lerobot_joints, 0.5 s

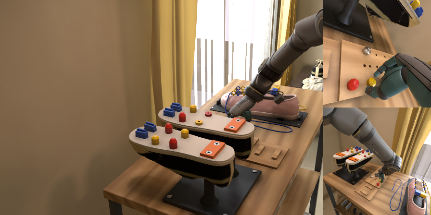R joints 17 46 -17 91 64 54 -118, 517 -138 33, 0 0 -100, 70 71 0, 15, tips 12 20 104, 13 59 105, 5 36 62. Torso joints 582. Base. Camera 142 851 612, 50 -76 -42, -85 -53 -6
{"j1.pos": 16.7, "j2.pos": 45.6, "j3.pos": -17.0, "j4.pos": 90.7, "j5.pos": 64.4, "j6.pos": 54.3, "j7.pos": -117.6, "grip.pos": 18, "thumb_x.pos": 12.2, "thumb_y.pos": 20.2, "thumb_z.pos": 104.4, "index_x.pos": 12.7, "index_y.pos": 58.9, "index_z.pos": 104.9, "middle_x.pos": 5.2, "middle_y.pos": 36.2, "middle_z.pos": 61.8, "t1.pos": 582.0, "forward.pos": 0.0, "left.pos": 0.0, "turn_left.pos": 0.0}

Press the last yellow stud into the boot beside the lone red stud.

{"j1.pos": 16.8, "j2.pos": 46.0, "j3.pos": -16.8, "j4.pos": 90.6, "j5.pos": 64.5, "j6.pos": 54.1, "j7.pos": -117.8, "grip.pos": 10, "thumb_x.pos": 13.2, "thumb_y.pos": 25.2, "thumb_z.pos": 104.4, "index_x.pos": 12.7, "index_y.pos": 54.9, "index_z.pos": 104.9, "middle_x.pos": 5.2, "middle_y.pos": 36.3, "middle_z.pos": 62.0, "t1.pos": 582.0, "forward.pos": -0.2, "left.pos": 0.1, "turn_left.pos": 0.0}
